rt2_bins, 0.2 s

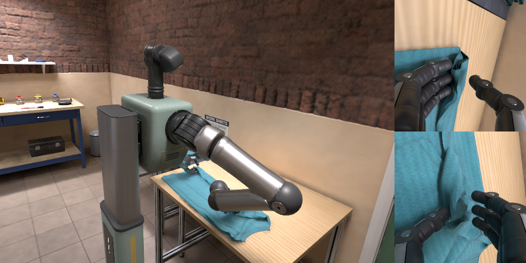R 378 -187 54, 70 19 -69, 72 -19 67, 34, tips 0 -26 145, 23 25 147, 0 25 147, -23 25 147. L 484 273 43, 81 1 -58, 58 0 81, 25, tips 0 22 145, 23 -21 147, 0 -21 147, -23 -21 147. Base. Camera -406 -860 737, 59 75 -30, 79 -61 4

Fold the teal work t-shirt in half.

0 123 120 134 127 136 132 178 128 126 128 128 129 128 128 129 128 128 129 128 108 127 134 127 132 128 195 128 130 128 128 126 128 128 126 128 128 126 128 128 128 128
